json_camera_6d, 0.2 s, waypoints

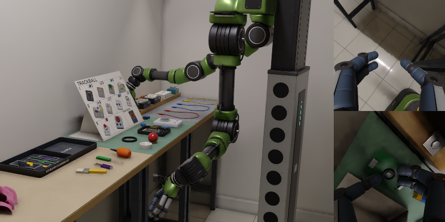R -220 19 2437, -2 98 22, 91 -7 42, 26, tips 0 -22 129, 12 21 131, -12 21 131. L -51 371 1607, -58 81 7, -20 -22 95, 44, tips 0 31 145, 12 -30 147, -12 -30 146. Base. Camera 1379, 2 -97 -22
{"right": {"position": [-0.220, 0.019, 2.437], "rotation": [-0.425, -0.209, 0.881, 0.905, -0.074, 0.419], "gripper": 0.026, "thumb": [0.000, -0.022, 0.129], "index": [0.012, 0.021, 0.131], "middle": [-0.012, 0.021, 0.131]}, "left": {"position": [-0.051, 0.371, 1.607], "rotation": [-0.792, -0.537, -0.290, -0.198, -0.223, 0.954], "gripper": 0.044, "thumb": [0.000, 0.031, 0.145], "index": [0.012, -0.030, 0.147], "middle": [-0.012, -0.030, 0.146]}, "base": [0.000, 0.000, 0.000]}

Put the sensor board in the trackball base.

{"right": {"position": [-0.220, 0.022, 2.438], "rotation": [-0.424, -0.210, 0.881, 0.905, -0.073, 0.419], "gripper": 0.016, "thumb": [0.000, -0.018, 0.129], "index": [0.012, 0.017, 0.131], "middle": [-0.012, 0.017, 0.131]}, "left": {"position": [-0.051, 0.371, 1.607], "rotation": [-0.792, -0.537, -0.290, -0.198, -0.223, 0.955], "gripper": 0.044, "thumb": [0.000, 0.031, 0.145], "index": [0.012, -0.030, 0.147], "middle": [-0.012, -0.030, 0.146]}, "base": [0.000, 0.000, 0.000]}
